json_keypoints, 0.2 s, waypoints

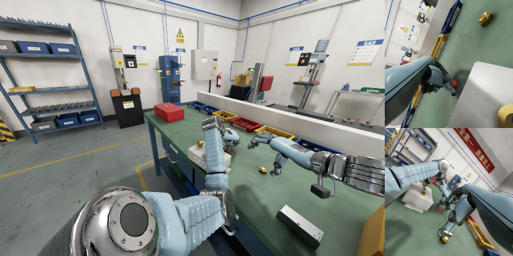R 561 249 120, 7 35 -93, 18 92 36, 100, tips 16 31 126, 25 147 127, 6 147 127, -11 148 122, -28 151 106. L 628 459 23, 2 37 -93, -98 20 6, 13, tips 17 -62 127, 16 -115 128, 7 -69 81, -10 -63 71, -21 -61 63. Camera 129 77 435, 50 75 -44, 83 -56 0
{"right": {"points": [553.3, 206.4, 232.4, 550.6, 193.8, 98.8, 571.7, 303.8, 142.0], "thumb": [16.2, 30.8, 126.1], "index": [24.9, 147.4, 127.3], "middle": [6.5, 147.2, 127.3], "ring": [-11.4, 147.9, 122.4], "little": [-27.9, 151.0, 106.1]}, "left": {"points": [625.4, 414.1, 134.3, 612.1, 462.2, 23.9, 644.7, 455.4, 22.0], "thumb": [17.2, -62.4, 127.1], "index": [16.0, -115.4, 127.7], "middle": [6.7, -69.1, 81.3], "ring": [-9.7, -63.0, 71.5], "little": [-20.8, -60.7, 62.8]}}

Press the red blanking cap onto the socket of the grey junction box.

{"right": {"points": [553.2, 206.3, 231.9, 550.5, 193.9, 98.4, 571.6, 303.6, 141.5], "thumb": [16.3, 31.1, 125.9], "index": [24.8, 146.9, 126.9], "middle": [6.5, 147.5, 127.7], "ring": [-11.4, 148.6, 122.5], "little": [-27.9, 151.4, 105.9]}, "left": {"points": [625.4, 414.3, 131.8, 612.0, 462.6, 21.5, 644.8, 455.7, 19.5], "thumb": [16.2, -62.3, 127.0], "index": [16.0, -115.4, 127.8], "middle": [5.7, -69.1, 81.3], "ring": [-10.0, -63.2, 71.7], "little": [-19.9, -60.3, 62.2]}}
